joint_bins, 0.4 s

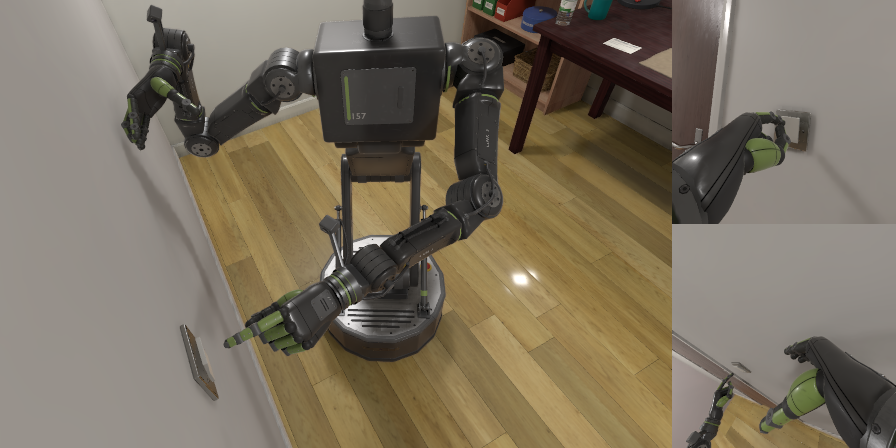R joints -2 53 77 139 -96 94 -87, 310 -401 1257, 73 61 -31, 64 -77 -3, 96, tips 15 -12 123, 21 106 124, 4 106 125, -13 107 122, -28 104 102. L joints 63 -1 -55 59 56 -9 35, 659 -193 1111, 25 -88 -40, -78 7 -62, 0, tips 32 -78 95, 29 -110 121, 5 -40 64, -10 -37 59, -22 -38 54. Torso joints 439. Camera 944 10 1694, -65 -11 -75, -8 99 -8

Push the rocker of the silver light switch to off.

128 128 128 128 128 128 128 255 128 128 128 128 128 128 128 128 128 128 128 128 128 128 128 139 119 117 109 141 137 126 0 128 128 128 128 128 128 128 128 128 128 128 128 128 128 128 128
